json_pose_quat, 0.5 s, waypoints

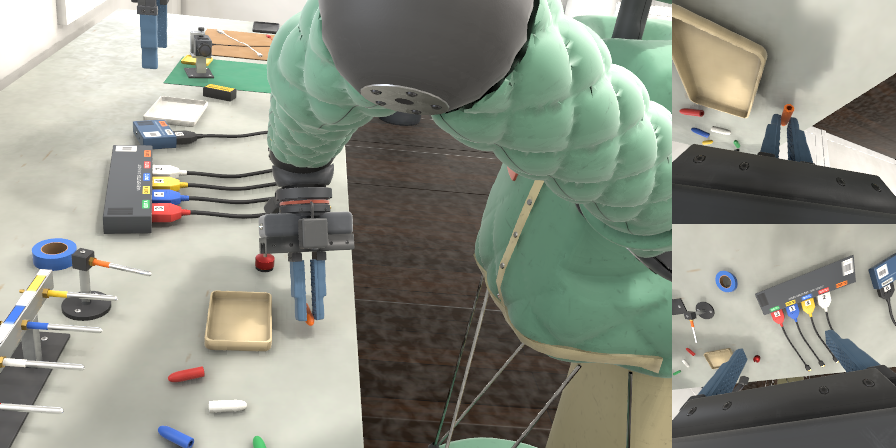R 699 -122 269, 0 0 -100, 0 -100 0, 110. L 479 188 34, -8 49 -87, -98 -17 -1, 11. Camera 574 918 532, -14 -88 -45, -99 11 10
{"right": {"position": [0.699, -0.122, 0.269], "rotation": [0.001, 1.000, -0.001, -0.001], "gripper": 0.110}, "left": {"position": [0.479, 0.188, 0.034], "rotation": [0.167, -0.741, 0.621, 0.195], "gripper": 0.011}}

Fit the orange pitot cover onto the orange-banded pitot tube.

{"left": {"position": [0.541, 0.191, 0.089], "rotation": [0.096, -0.897, 0.357, 0.241], "gripper": 0.000}}
